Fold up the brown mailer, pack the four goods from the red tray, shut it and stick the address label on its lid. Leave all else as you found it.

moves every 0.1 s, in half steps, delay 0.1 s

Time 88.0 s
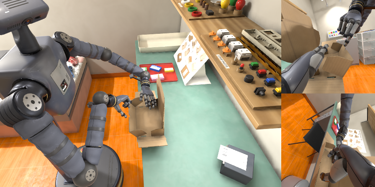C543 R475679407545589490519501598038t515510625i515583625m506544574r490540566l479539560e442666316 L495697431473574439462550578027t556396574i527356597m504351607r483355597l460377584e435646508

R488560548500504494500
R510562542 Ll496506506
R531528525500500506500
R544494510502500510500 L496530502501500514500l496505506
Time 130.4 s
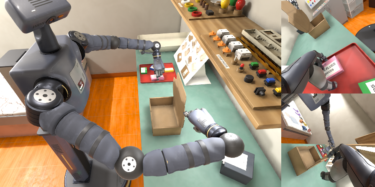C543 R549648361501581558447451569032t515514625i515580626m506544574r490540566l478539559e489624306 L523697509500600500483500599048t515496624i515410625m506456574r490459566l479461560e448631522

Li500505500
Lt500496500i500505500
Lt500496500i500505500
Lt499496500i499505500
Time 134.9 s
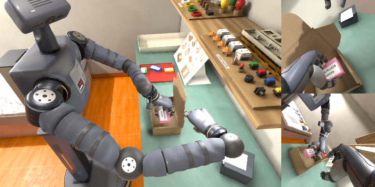C543 R549647361501581558447451569032t515514625i515580626m506544574r490540566l478539559e489624306 L526677396499600501400500495035t515488624i515421626m506455563r490458556l478458551e477647470

L500530498
L500560498
L500572500
L502568502
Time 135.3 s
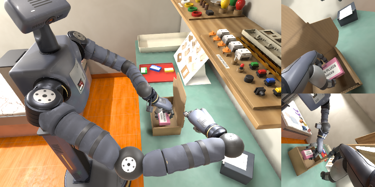C543 R549647361501581558447451569032t515514625i515580626m506544574r490540566l478539559e489624306 L526684396499600501400499495035t515488624i515421626m506455563r490458556l478458551e475650470

L500556502t502488499i500512498r499499499
L500538500t501491499i500509499e492508500
L500520498t500497500i500503500r500500499e498502500
Lt499501500i501499500r501501500
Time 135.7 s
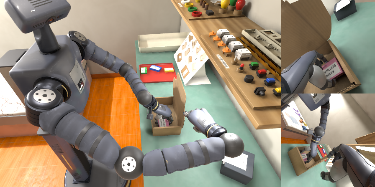C543 R549647361501581558447451569032t515514625i515580626m506544574r490540566l478539559e489624306 L526696396499600500400499495035t516489624i515421625m506455563r490457556l478458551e471654470

Lt499502500i501498500
Lt500503500i501497500
Lt500504500i500496500
Lt500505500i500493500m500501505r500502503l501502502
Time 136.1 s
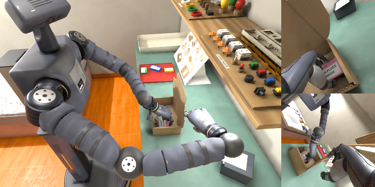C543 R549647361501581558447451569032t515514625i515580626m506544574r490540566l478539559e489624306 L526697396500600500400500495039t515491624i516418625m506455563r491458556l478458551e471654470

Lt500503500m500501506r499501506l500501503
Lm500500506r499501505l500502506
Lm500500506
L500492502m500500505r500500502l500500503
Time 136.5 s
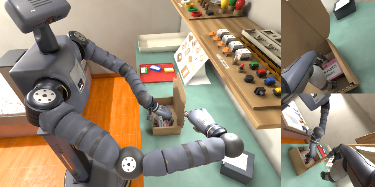C543 R549647361501581558447451569032t515514625i515580626m506544574r490540566l478539559e489624306 L526697396500600500400500495046t515495624i516412625m506456568r490459561l478460554e471654470

L500460502m500501504r500500502l501500502
L498426502r500500502
L493418514m500500501r500500502
L487430530m500500501r500500502l500500501e511476530
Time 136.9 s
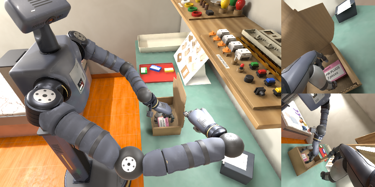C543 R549647361501581558447451569032t515514625i515580626m506544574r490540566l478539559e489624306 L526689396500600500400500495046t515495624i516412625m506457573r490460563l479460558e473652471

L476454561r500500502e496482556
L465472585e477490581
L459482596e463494589
L459482596e457490590
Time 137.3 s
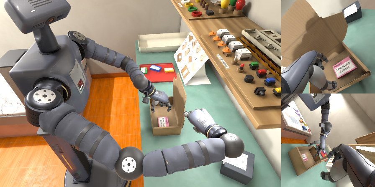C543 R549648361501581558447451569032t515514625i515580626m506544574r490540566l478539559e489624306 L521677408500600500400500495046t515495624i516412625m506457574r490460565l478461559e472648483

L461482595e451484590
L465484595500498500500e445478588
L475488597500492500500e445474580
L486492599500484502500e447472572
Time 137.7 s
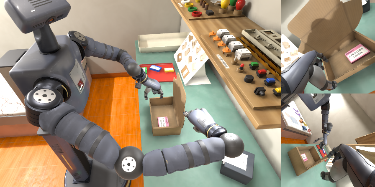C543 R549647361501581558447451569032t515514625i515580626m506544574r490540566l478539559e489624306 L513673430500600500400500495046t515495624i516412625m506457574r490460566l478460559e461645503

L500496600500476502500e450470562
L510498602502472500500
L512500604502470500500t500495500i500505500m500500499
L512500604500470500500t500498500i500502500m500499500
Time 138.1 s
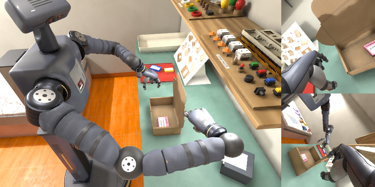C543 R549647361501581558447451569032t515514625i515580626m506544574r490540566l478539559e489624306 L512672452500600500402500479046t515495624i516412625m506457574r490460566l478460559e449639517

L512500604500470500500t500495500i500504500m500500499
L512500604500472500500t500501500i500499500m500500501
L512500604500472500500t500501500
L512500602502470500500e467464527
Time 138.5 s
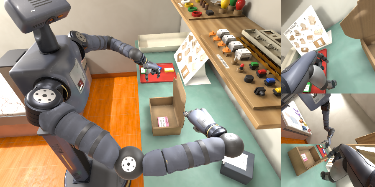C543 R549647361501581558447451569032t515514625i515580626m506544574r490540566l478539559e489624306 L514672475500600500409500458041t515491624i516415625m506456574r490460566l478460559e439632525

L512500602502470500500
L512500604500470500500
L512500604500470500500
L512500602500470500500
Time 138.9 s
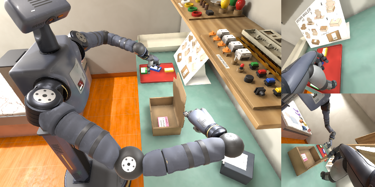C543 R549647361501581558447451569032t515514625i515580626m506544574r490540566l478539559e489624306 L516672494500600500420500441043t515493624i516414625m506456575r490460566l478460559e432625530

L512506600502470500500
L511516594502472500500
L511526590500474500500
L509536584500478500500
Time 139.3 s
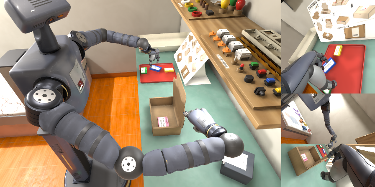C543 R549647361501581558447451569032t515514625i515580626m506544574r490540566l478539559e489624306 L519674519499600500437500422043t515493624i516414625m506456575r490460566l478460559e429622532

L509546580502478498500
L509548572502480498500
L504532542500488500500
L500510512
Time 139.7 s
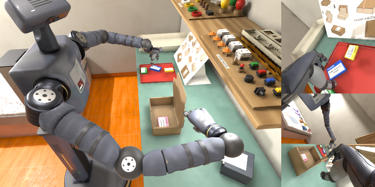C543 R549647361501581558447451569032t515514625i515580626m506544574r490540566l478539559e489624306 L521682535500600500450500414043t515493624i516414625m506456575r490460566l478460559e429625531

Le502494502
L500498498502500500500
hold
L500504500
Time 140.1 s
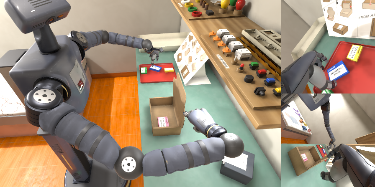C543 R549647361501581558447451569032t515514625i515580626m506544574r490540566l478539559e489624306 L521685538500600500452500412043t515493624i516414625m506456575r490460566l478460559e430625531

L502518500
L506534500
L504540500
L502538500500502500500
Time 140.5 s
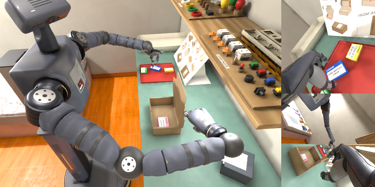C543 R549647361501581558447451569032t515514625i515580626m506544574r490540566l478539559e489624306 L522687539499600500452500412043t515493624i516414625m506456575r490460566l478460559e431627530

L502534502
L500532500
L500520498
hold
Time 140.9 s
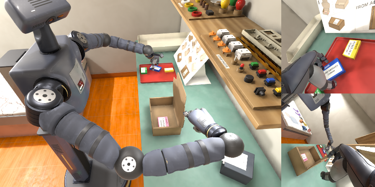C543 R549647361501581558447451569032t515514625i515580626m506544574r490540566l478539559e489624306 L522696539499600500452500412043t515493624i516414625m506456575r490460566l478460559e432630529

hold
Lt500496500i500504500
Lt500495500i500505500
hold
Lt500496500i500505500
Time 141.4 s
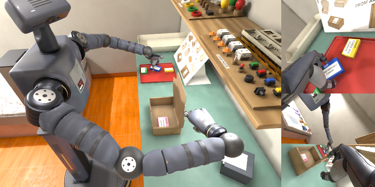C543 R549647361501581558447451569032t515514625i515580626m506544574r490540566l478539559e489624306 L522697539499600500452500412039t515490624i516417625m506456575r490460566l478460559e432630528

Lt500497500i500505500
Lt500497500
Lt500497500i499505500
Lt500499500i500502500
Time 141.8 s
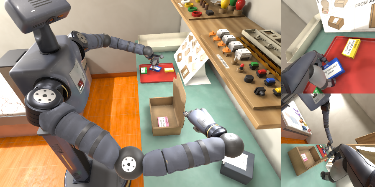C543 R549647361501581558447451569032t515514625i515580626m506544574r490540566l478539559e489624306 L522697539499600500452500412033t515487624i516422626m506456575r490460566l478460559e432630528

Lt500494499i500506499m500500498r500500499l501500499
Lt501490499i501510499m500500497r500500497l501500497
L498496500t501488499i501511499m500500497
L498474500t500487499i501512499m500500497r500500497
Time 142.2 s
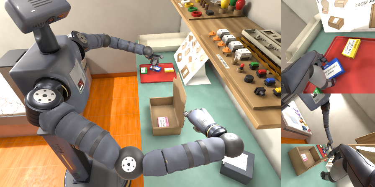C543 R549647361501581558447451569032t515514625i515580626m506544574r490540566l478539559e489624306 L522697539499600500452500412031t515486624i515423625m506456573r490460565l479460558e432630528

L500448496i501512498m500500497r500500497l500500498
L499434482500504500500i501513498m500500497l500500498
L497430466500510500500m500500497r500500497l500499498
L494430450500514500500
